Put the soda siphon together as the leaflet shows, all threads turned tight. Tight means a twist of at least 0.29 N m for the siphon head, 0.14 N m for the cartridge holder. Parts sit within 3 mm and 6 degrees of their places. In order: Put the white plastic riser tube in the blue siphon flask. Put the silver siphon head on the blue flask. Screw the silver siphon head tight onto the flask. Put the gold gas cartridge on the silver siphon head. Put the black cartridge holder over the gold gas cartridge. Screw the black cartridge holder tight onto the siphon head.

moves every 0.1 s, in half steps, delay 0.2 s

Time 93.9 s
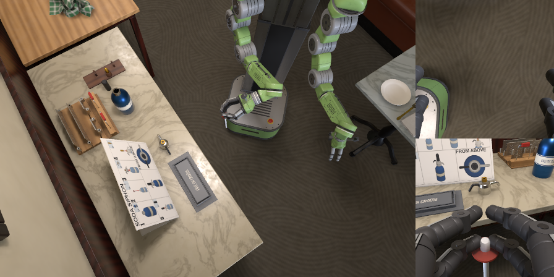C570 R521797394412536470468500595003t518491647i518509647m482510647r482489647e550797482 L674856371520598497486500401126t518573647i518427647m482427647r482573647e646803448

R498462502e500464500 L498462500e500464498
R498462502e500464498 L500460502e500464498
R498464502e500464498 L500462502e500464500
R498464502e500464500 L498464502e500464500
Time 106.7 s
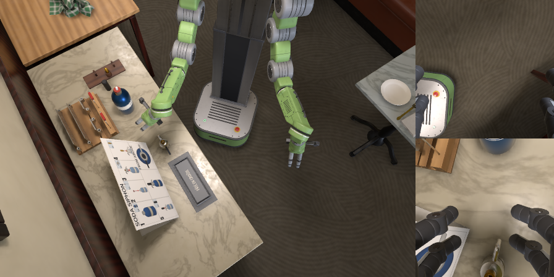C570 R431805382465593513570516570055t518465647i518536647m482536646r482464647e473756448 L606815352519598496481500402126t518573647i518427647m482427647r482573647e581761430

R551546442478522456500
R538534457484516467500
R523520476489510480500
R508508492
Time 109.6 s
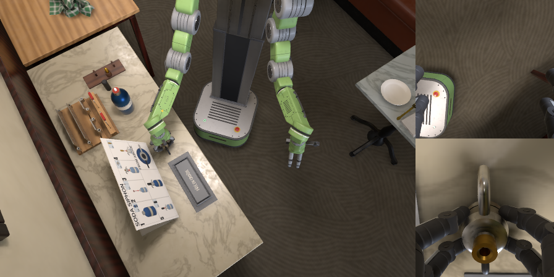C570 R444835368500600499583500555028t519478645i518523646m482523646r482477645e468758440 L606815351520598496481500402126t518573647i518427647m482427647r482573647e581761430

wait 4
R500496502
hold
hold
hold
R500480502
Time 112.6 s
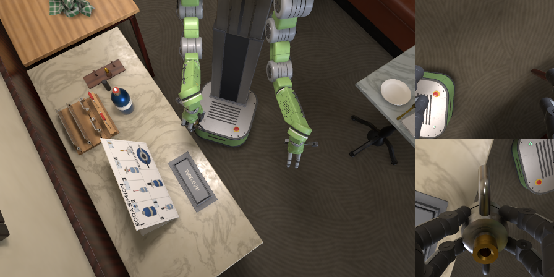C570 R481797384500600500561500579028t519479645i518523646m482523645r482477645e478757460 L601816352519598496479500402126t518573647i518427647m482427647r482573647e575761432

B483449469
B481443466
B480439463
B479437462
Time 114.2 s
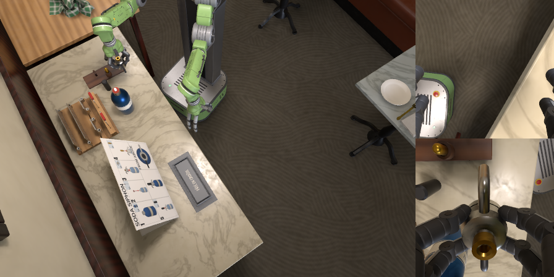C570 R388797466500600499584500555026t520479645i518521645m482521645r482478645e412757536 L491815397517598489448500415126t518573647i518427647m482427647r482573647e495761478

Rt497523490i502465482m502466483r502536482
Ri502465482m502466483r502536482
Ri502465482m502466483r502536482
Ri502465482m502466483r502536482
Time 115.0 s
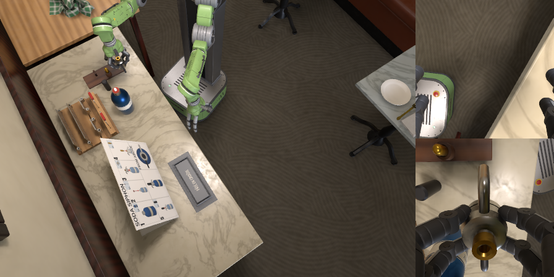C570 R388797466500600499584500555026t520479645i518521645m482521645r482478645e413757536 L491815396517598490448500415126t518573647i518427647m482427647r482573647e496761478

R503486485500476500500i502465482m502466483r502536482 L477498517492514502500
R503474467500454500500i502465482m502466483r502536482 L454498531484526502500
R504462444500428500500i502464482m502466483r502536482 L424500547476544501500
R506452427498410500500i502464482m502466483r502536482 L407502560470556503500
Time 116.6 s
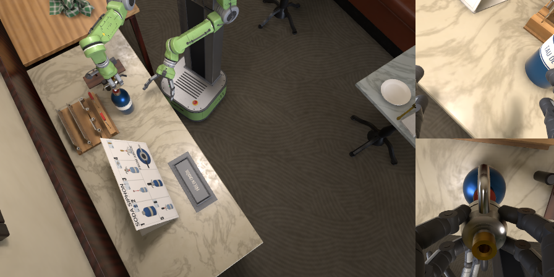C570 R392777425500600501435500576026t520479645i518521645m482521645r482478645e408727499 L433816435455557431411478541126t518573647i518427647m482427647r482573647e527764517

Ri503464482m503466483r503536482 L421504524455530508500
Ri504465482m504466483r504536482 L421504511457524510500
Rt497523490i504465482m504466483r504536482 L423504496467520507500
Ri504465482m504466483r504536482 L430506479479512505500
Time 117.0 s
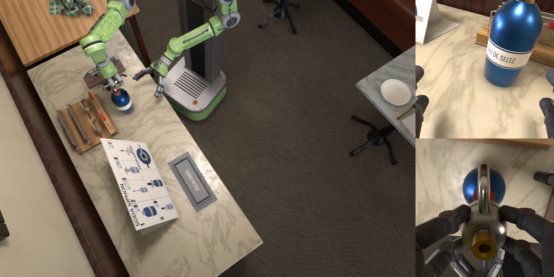C570 R392777425500600500435500576026t520479645i518521645m482521645r482478645e408727500 L417816441435530430425493566126t518573647i518427647m482427647r482573647e522769510

Ri504464482m504466483r504536482 L446506471488506503500
Ri504464481m504466482r504536481 L463504473
Ri504464481m504466482r504536481 L482502484
Ri504464481m504466482r504536481
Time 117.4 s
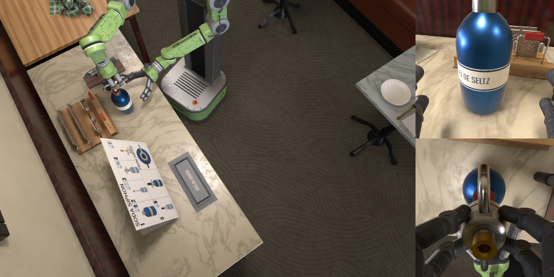C570 R392777425500600500435500576026t520479645i518521645m482521645r482478645e408727500 L404817437429518432431500572126t518573647i518427647m482427647r482573647e512772507

Ri504464481m504466482r504537481
Ri504464481m504466482r504537481
Ri504464481m504466482r504537481
Ri504464481m504466482r504537481
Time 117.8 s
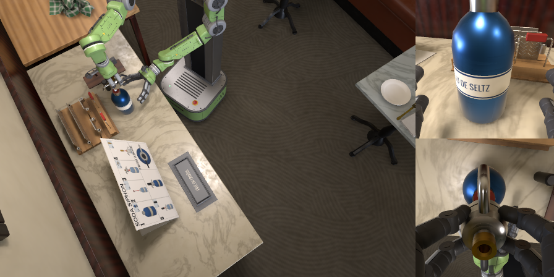C570 R392777425500600500435500576026t520479645i518521645m482521645r482478645e408727500 L401817435429518432431500572126t518573647i518427647m482427647r482573647e509772506

Ri504464481m504466482r504537481
Ri504464481m504466482r504537481 L499498504
Ri504464481m504466482r504537481
Ri504464481m505466482r505537481
Ri505464481m505466482r505537481
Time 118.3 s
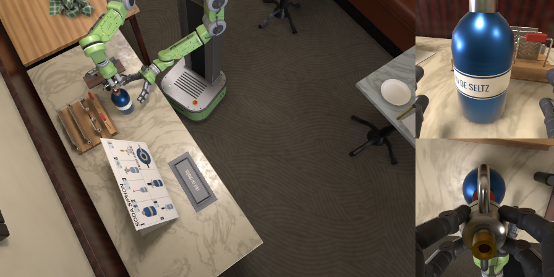C570 R392777425500600500435500576026t520479645i518521645m482521645r482478645e408727500 L401817435429518432431500572126t518573647i518427647m482427647r482573647e509772506

Ri505464481m505466482r505537481
Ri505464481m505466482r505537481 L497498497t500496500i500504500m500504500r500496500
Ri505464481m505466482r505537481 L486500485t500490500i500505500m500505500r500495500
Ri505464481m505466482r505537481 L473504471498500502500t500495500i500505500m500505500r500495500
Ri505464481m505466482r505537481 L461508462t500497500i500504500m500504500r500496500
Ri505464481m505466482r505537481 L458510458t500499500i500505500m500505500r500495500
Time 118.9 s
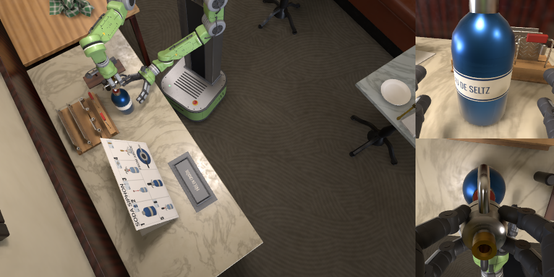C570 R392777425500600500435500576026t520479645i518521645m482521645r482478645e408727500 L399817433429517432431500572119t518566647i518431647m482431647r482569647e505773504

Ri505464481m505466482r505537481 L464508467
Ri505464481m505466482r505537481 L477506479t500498500i500501500m500501500r500499500
Rt496523490i505464481m505466482r505537481 L490502490t500492502i500514502m500514502r500486502
Ri505464481m505466482r505537481 Lt500499500i500500499m500500499r500500499
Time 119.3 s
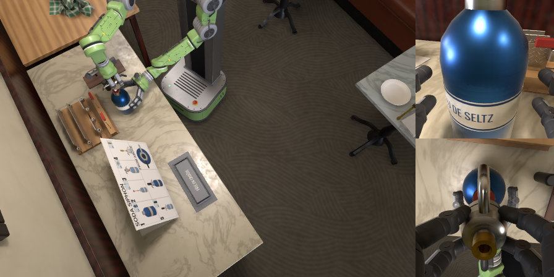C570 R392777425500600500435500576026t520479645i518521645m482521645r482478645e408727500 L391819425429516432431500572112t518564647i518437647m482437647r482564647e497773500

Ri505464481m505466482r505537481 Lt500495501i500509501m500509501r500491501
Ri505464481m505466482r505537481 Lt500504499i500496499m500496499r500504499
Ri505464481m505466482r505537481 Lt500498499i500504499m500504499r500496499
Ri505464481m506466482r505537481 Lt500493499i500508499m500508499r500492499
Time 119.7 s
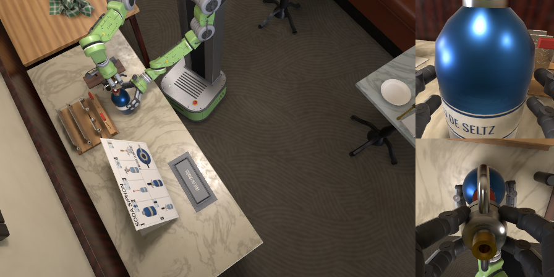C570 R392777425500600500435500576027t519479645i518521645m482522645r482478645e408727500 L390819424429517432431500572100t518560648i518443648m482443648r482557648e495773499

Ri506464481m506466482r506537481 Lt500487499i500510499m500510499r500490499
Ri506464481m506466482r506537481 Lt500489500i500504500m500504500r500495500
Ri506464481m506466482r506537481 Lt500495500i500504500m500504500r500496500
Ri506464481m506466482r506537481 Lt500489501i500525499m500525499r500475499
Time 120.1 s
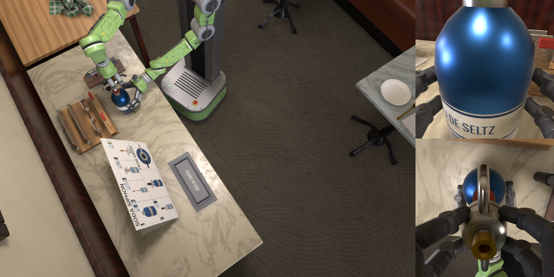C570 R392777425500600500435500576027t519479645i518521645m482522645r482478645e408727500 L390819424429517432431500572087t518551647i518449646m482449646r482551646e495773499

Ri506464481m506466482r506537481 Lt500475497i500545491m500545491r500455491
Ri506464481m506466482r506537481 Lt500465494i500556484m500556484r500445484
Ri506464481m506466482r506537481 Li500554484m500554484r500445484
Ri506464481m506466482r506537481 Lt500467495i500552486m500552486r500446485
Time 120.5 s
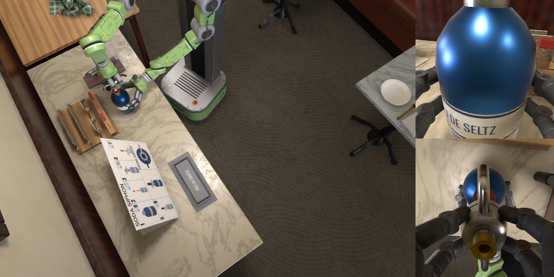C570 R392777425500600500435500576027t519479645i518521645m482522645r482478645e408727500 L390819424429517432431500572083t518549647i518451647m482451647r482550647e495773499

Ri506464481m506466482r506537481 Lt500470495i500549487m500549487r500450487
Ri506464481m506466482r506537481 Lt500473497i500545490m500545490r500454490
R498500500i506464481m506466482r506537481 Lt500477498i500540492m500540492r500459492
R493508497i506464481m506466482r506537481 Lt500478498i500539493m500538493r500460493
R489516494i506464481m506466482r506537481 Lt500479499i500537494m500537494r500461494
R487526495i506464481m506466482r506537481 Lr500462494
R489530496i506464481m506466482r506537481 Lt500480498i500536494m500536494
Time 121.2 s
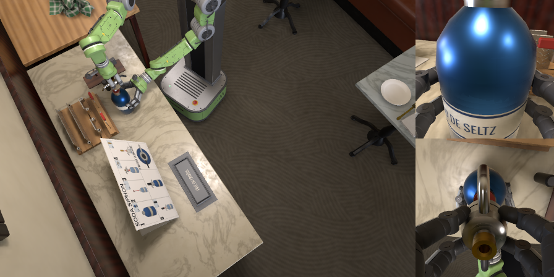C570 R391778424500600500435500576027t519479645i518521645m482522645r482478645e407727499 L390819424429517432431500572082t518549647i518451647m482451647r482549647e495773499

R494526499i506464481m506466482r506537481
R498522502i506464481m506466482r506537481
R501516504i506464481m506466482r506537481
R501512504498500500500i506464481m506466482r506537481
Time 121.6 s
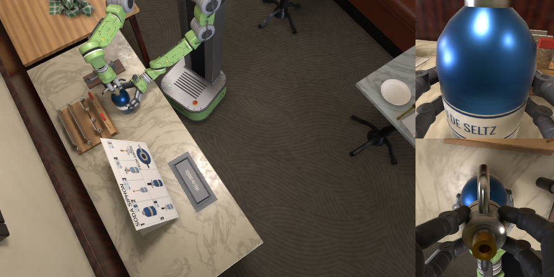C570 R389785423500600500435500576027t519479645i518521645m482522645r482478645e407729498 L390819424429517432431500572082t518549647i518451647m482451647r482549647e495773499

Ri506464481m506466482r506537481
Ri506465481m506466482r506537481
Ri506465481m506466482r506537481
Ri506465481m506466482r506537481
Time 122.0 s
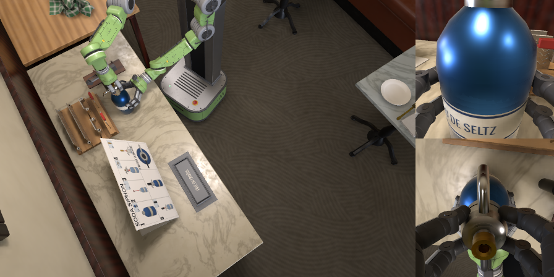C570 R389787423500600500435500576027t519479645i518521645m482521645r482478645e407730498 L390819424429517432431500572082t518549647i518451647m482451647r482550647e495773499

R501500504500512500500t497524489i506465481m507466482r506537481
R501500504500552500500i506465481m507466482r507537481
R501500504498588500500i507465481m507466482r507537481
R501502504498604500500i507464481m507466482r507537481
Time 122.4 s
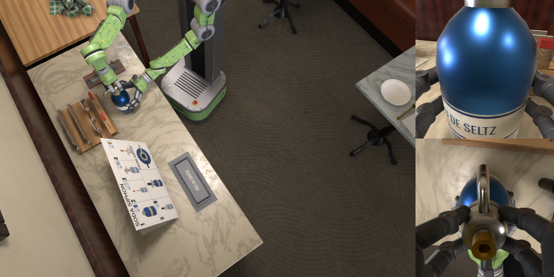C570 R389787423500600500441500581027t519479645i518521645m482521645r482478645e407731498 L390819424429517432431500572082t518549647i518451647m482451647r482550647e495773499

R503502503500606500500i507464481m507466482r507537480
R502502502500606500500i507464481m507466482r507537480
R502502502498606500500i507464481m507466482r507537480
R500502502498606500500i507464481m507466482r507537480
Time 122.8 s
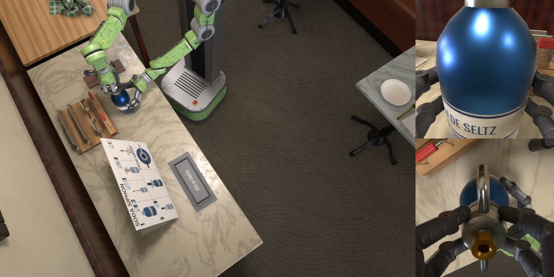C570 R389787423500600500503500600027t519479645i518521645m482521645r482477645e407733498 L390819424429517432431500572082t518549647i518451647m482451647r482550647e495773499

R502500502500604500500i507464481m507466482r507537480
R502500502500604500500i507464481m507465482r507537480
R502500502498606500500i507464481m507465482r507537480
R500500502498606500500i507464481m507466482r507537480
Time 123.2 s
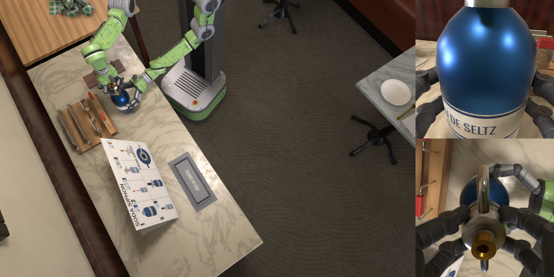C570 R389787423500600500573500569027t519479645i518521645m482521645r482477645e407735498 L390819424429517432431500572082t518549647i518451647m482451647r482550647e495773499

R500500502500606500500i507464481m507466482r507537480 Lm500535494r500463494
R500500502500606500500i507464481m507466482r507537480
R500500502500606500500i507464481m507466482r507537480
R500502500500606500500i507464481m507465482r507537480
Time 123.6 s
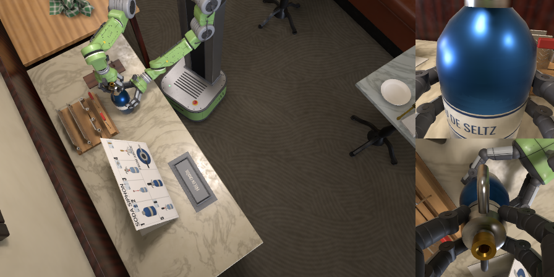C570 R389787423500600500600500497027t519479645i518521645m482521645r482477645e407736498 L390819424429517432431500572082t518549647i518451647m482451647r482550647e495773499

R500502500500606500500i507464481m507466482r507537480
R498502502500606500500i507464481m507466482r507538480
R498502502500606500500i507464481m507466482r507538480
R498500502500606500500i507464481m507466482r507537480
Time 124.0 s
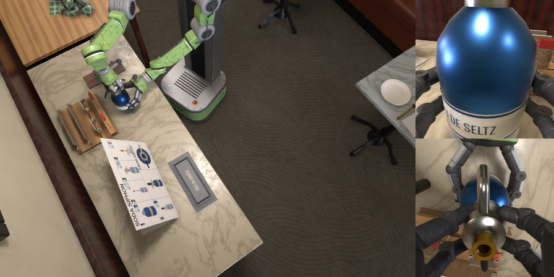C570 R389787423500600500561500421027t519479645i518521645m482521645r482477645e407738497 L390819424429517432431500572082t518549647i518451647m482451647r482550647e495773499

R498500502500606500500i507464481m507466482r507537480
R498502502500606500500i507464481m507466482r507537480
R499502504500606500500i507464481m507466482r507537480
R499500504500604500500i507464481m507466482r507538480
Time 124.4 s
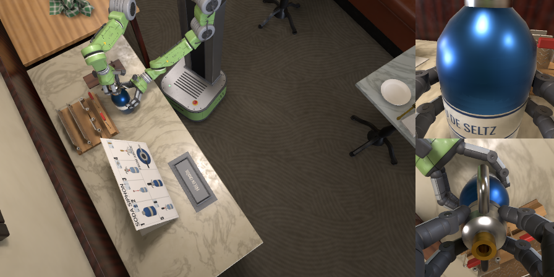C570 R389787423500600500497500400027t519479645i518521645m482521645r482477645e407738497 L390819424429517432431500572082t518549647i518451647m482451647r482550647e495773499

R499500504500592500500i507464481m508466482r507538480
R499500504500554498500i507464481m508466482r507538480
R499500504500518498500i508464481m508466482r507537480
R499500504500502500500i508464481m508466482r508537480
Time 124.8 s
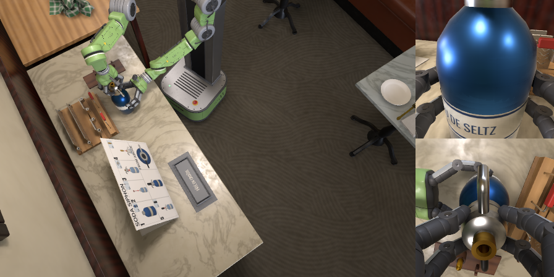C570 R389787423500600500427500432027t519479645i518521645m482521645r482478645e406739497 L390819424429517432431500572082t518549647i518451647m482451647r482550647e495773499

Ri508464481m508466482r508537480 Lt500480499i500535495
R500498502i508464481m508466482r508537480
Ri508464481m508466482r508537480
Ri508464481m508466482r508537480
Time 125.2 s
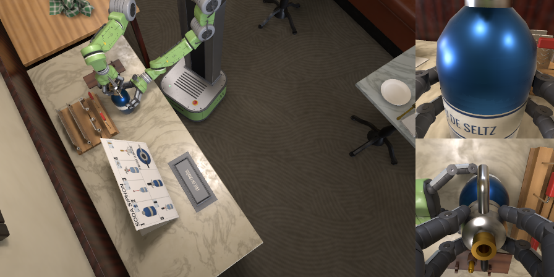C570 R389787423500600500425500434027t519479645i518521645m482521645r482477645e406739497 L390819424429517432431500572082t518549647i518451647m482451647r482550647e495773499

R499498504i508464481m508466482r508538480
Rt499519492i503472487m503473488r503530487
R499500504t499507498i502490497m502490497r502511497
R501500504500498500500t500499500i500500501m500501500r500499500
Rt499498500i500501500m500501500r500499500
R499498504500496500500t499498500i500501500m500502500r500499500
R499482504t499498500i500502500m500502500r500499500
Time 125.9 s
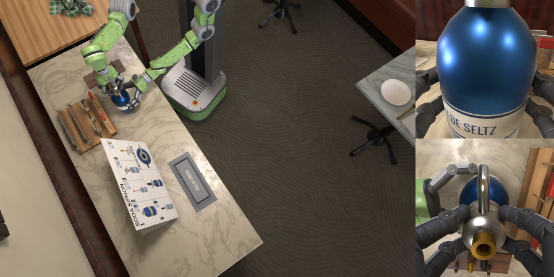C570 R389787423500600500425500433030t520477646i518523646m482523645r482476646e406739497 L390819424429517432431500572082t518549647i518451647m482451647r482550647e495773499

R499466504500496500500t499495500i500505500m500505500r500495500
R500456502500488500500t499492500i500508500m500508501r500492500
R501458504500472500500
R501474504500440500500t500496501i500504501r500496501
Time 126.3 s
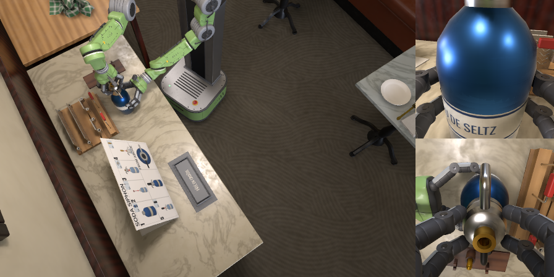C570 R389784423500600500427500432037t519473646i518527646m482526645r482474646e406738496 L390819424429517432431500572082t518549647i518451647m482451647r482550647e495773499

R500490502500410500500t500499501
R500498502500394500500
R500498502500392500500
R503498503500392500500
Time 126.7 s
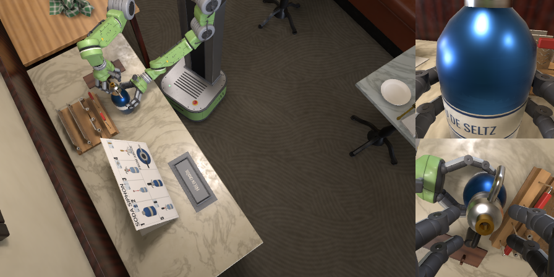C570 R389779423500600500461500408050t519467647i518533647m482533646r482467646e406736496 L390819424429517432431500572082t518549647i518451647m482451647r482550647e495773499

R503498503500390500500
R501498504500390500500
R500498502500392502500
R501500504500392502500
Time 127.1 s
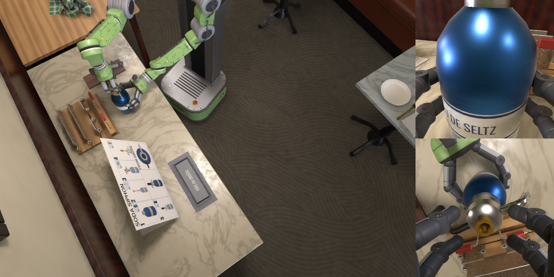C570 R389779423500600500549500413050t519467647i518533647m482533646r482467647e406734496 L390819424429517432431500572082t518549647i518451647m482451647r482550647e495773499

R503498503500392500500
R501498504500392500500
R501500504500392500500
R501498504500390500500
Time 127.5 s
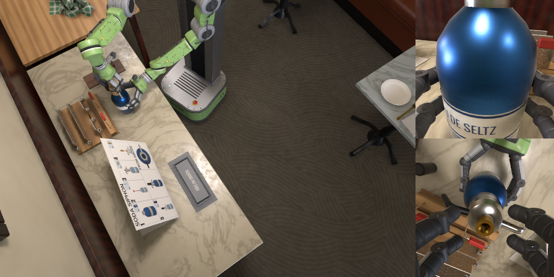C570 R389779423500600500593501464050t519467647i518533647m482533646r482467647e407732496 L390819424429517432431500572082t518549647i518451647m482451647r482550647e495773499

R501498504500390500500
R501498504500392500500
R501498504500392500500
R499498504500392500500
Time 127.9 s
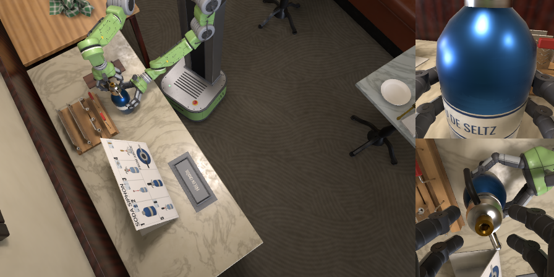C570 R389779423500600500585500552050t519467647i518533647m482533646r482467647e407730497 L390819424429517432431500572082t518549647i518451647m482451647r482550647e495773499

R499498504498392500500
R501498504498392500500
R501498504500390500500
R501498504500392500500
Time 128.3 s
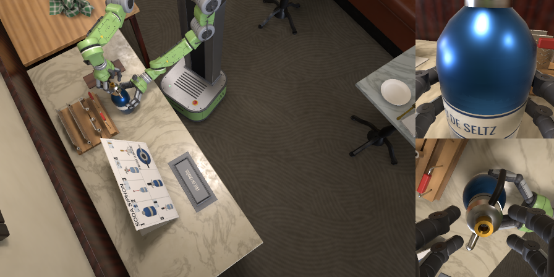C570 R389779423500600500532500595050t519467647i518533647m482533646r482467647e407728498 L390819424429517432431500572082t518549647i518451647m482451647r482550647e495773499

R498498502500392500500
R499500504500392500500
R498498502498392500500
R498498502500392500500e498476500
